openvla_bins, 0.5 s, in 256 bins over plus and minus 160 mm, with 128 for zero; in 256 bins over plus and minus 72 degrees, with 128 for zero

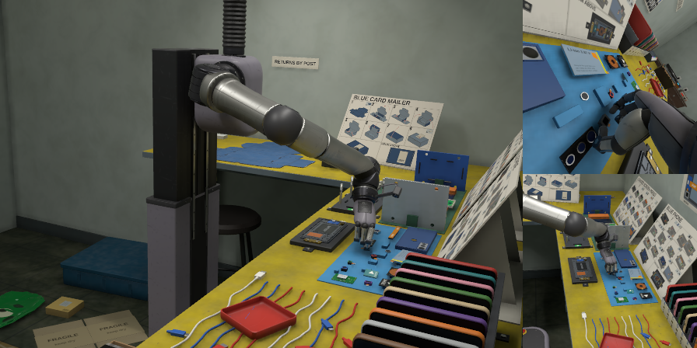R 260 183 1403, -3 97 24, -17 24 -96, 16, tips 14 19 91, 14 59 91, 5 37 63, -8 34 56. Base. Camera 515, 4 -97 -24

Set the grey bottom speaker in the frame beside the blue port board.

128 129 128 128 128 128 39 129 132 128 129 124 128 128 128 128 128 128 128 128 128 128
